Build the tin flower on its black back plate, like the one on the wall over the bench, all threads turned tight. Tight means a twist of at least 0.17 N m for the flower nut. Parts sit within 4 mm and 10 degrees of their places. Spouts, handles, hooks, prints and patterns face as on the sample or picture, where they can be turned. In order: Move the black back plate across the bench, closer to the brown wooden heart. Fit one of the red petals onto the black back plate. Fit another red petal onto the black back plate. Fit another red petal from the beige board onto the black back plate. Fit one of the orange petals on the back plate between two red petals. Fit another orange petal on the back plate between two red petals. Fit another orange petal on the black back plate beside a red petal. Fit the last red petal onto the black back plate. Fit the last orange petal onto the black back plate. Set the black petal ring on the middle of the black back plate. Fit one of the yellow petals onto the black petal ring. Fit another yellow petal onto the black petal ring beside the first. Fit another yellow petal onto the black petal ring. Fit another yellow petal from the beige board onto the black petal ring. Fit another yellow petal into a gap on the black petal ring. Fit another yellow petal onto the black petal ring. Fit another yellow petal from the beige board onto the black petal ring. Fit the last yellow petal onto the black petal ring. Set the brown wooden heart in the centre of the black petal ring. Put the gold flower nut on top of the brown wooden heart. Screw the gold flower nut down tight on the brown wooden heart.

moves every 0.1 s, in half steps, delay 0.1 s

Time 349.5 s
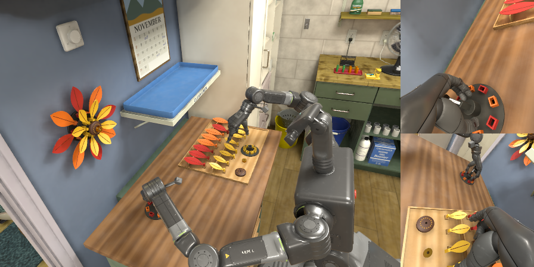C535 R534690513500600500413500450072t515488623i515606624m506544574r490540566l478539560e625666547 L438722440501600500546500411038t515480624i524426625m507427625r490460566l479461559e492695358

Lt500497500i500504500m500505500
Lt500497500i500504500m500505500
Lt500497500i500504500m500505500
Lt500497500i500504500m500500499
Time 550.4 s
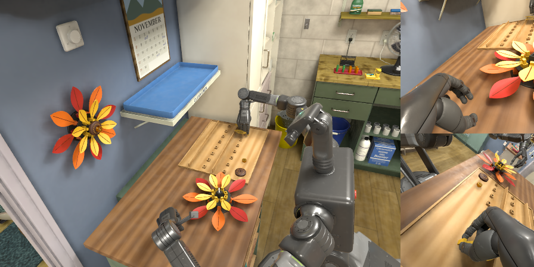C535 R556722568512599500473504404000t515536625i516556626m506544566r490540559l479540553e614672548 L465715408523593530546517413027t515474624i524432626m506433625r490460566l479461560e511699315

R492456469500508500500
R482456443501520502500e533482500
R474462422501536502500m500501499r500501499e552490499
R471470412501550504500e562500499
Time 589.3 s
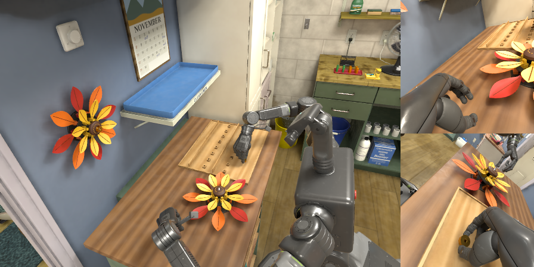C535 R543724509500600499450500414008t515530624i515562626m506544566r490541558l479540552e627674548 L465715407523593530546517413027t515474624i524432626m506433625r490460566l479461560e511699315

R475442454500474500500
R466448438502458499500m500501499r499502499l500501499e413466498
R462458429502446499500
R462466426500442500500
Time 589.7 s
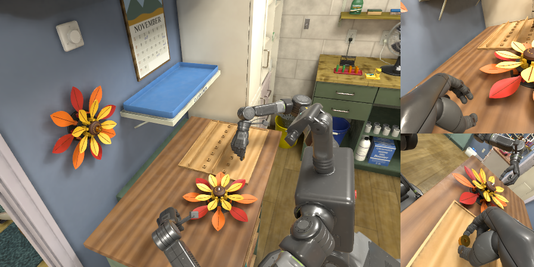C535 R538714501500600500466500406008t515530624i515562626m507544563r490542556l478541551e616670548 L465715407523593530546517413027t515474624i524432626m506433625r490460566l479461560e511699315

R461472424498440501500
R459476426500440500500
R459476423500440500500e380482453
R459478423500440500500e385482444
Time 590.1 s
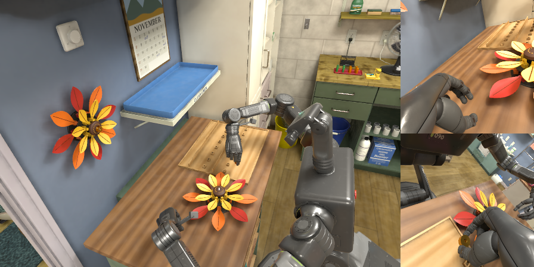C535 R529708486501600500508500400009t515530624i515562626m507545563r490543556l478542551e592666543 L465715407523593530546517413027t515474624i524432626m506433625r490460566l479461560e511699315

R461478424500440500500e390482433
R459478423500440500500
R461480424500442500500
R461484424500442500500
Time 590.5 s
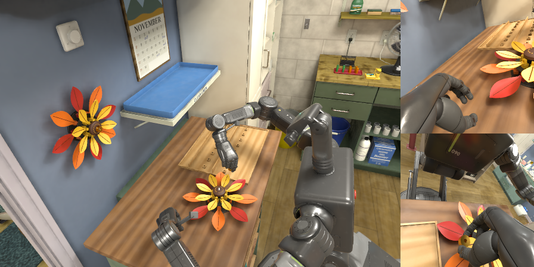C535 R520703470501600501550500413009t515530624i515562626m507545563r490543556l478542551e569662529 L465715407523593530546517413027t515474624i524432626m506433625r490460566l479461560e511699315

R459484426498442501500e416490398
R461486424498448501500
R464488429501460502500
R472500443501474502500
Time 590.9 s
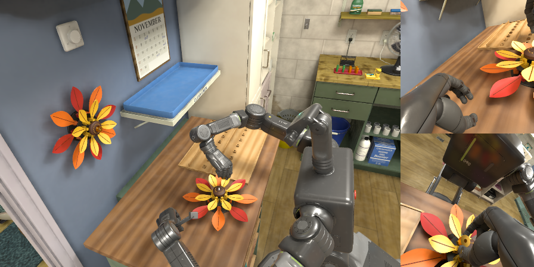C535 R511701454501600500580499440009t515530624i515562626m507545563r490543556l478542551e551661509 L465715407523593530546517413027t515474624i524432626m506433625r490460566l479461560e511699315

R482510466
R494508485500498500500
hold
R503498500
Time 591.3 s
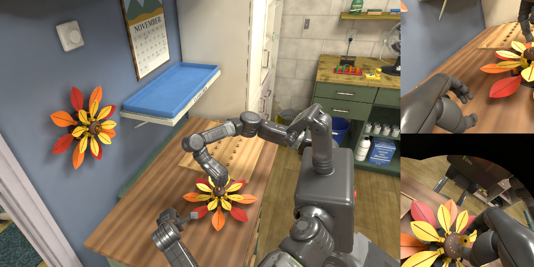C535 R507702445501600501587500450009t515530624i515562626m507545563r490543556l478542551e545662497 L465715407523593530546517413027t515474624i524432626m506433625r490460566l479461560e511699315

hold
Rt503515496
hold
hold
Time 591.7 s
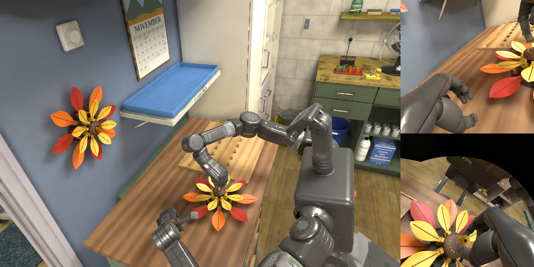C535 R507702445501600501587500450008t515530624i515562626m507545563r490543556l478542551e545662497 L465715407523593530546517413027t515474624i524432626m506433625r490460566l479461560e511699315

R505498504
hold
hold
hold
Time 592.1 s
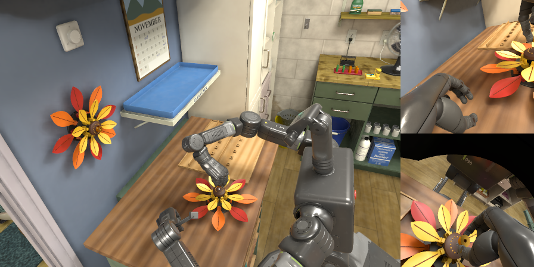C535 R507702445501600501587500450008t515530624i515562626m507545563r490543556l478542551e545662498 L465715407523593530546517413027t515474624i524432626m506433625r490460566l479461560e511699315

hold
R501500502
R501504502499500498500
R501506502
R501506502499500498500
R503504500
